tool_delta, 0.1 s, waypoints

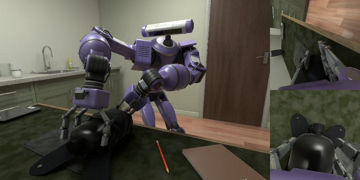R -164 258 435, -14 94 -33, -92 0 38, 121. L -95 272 667, -67 71 21, 74 65 16, 35. Camera 329, -1 22 98, 100 3 0

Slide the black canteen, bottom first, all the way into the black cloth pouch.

R492499497500499501491 L500501499501499500500
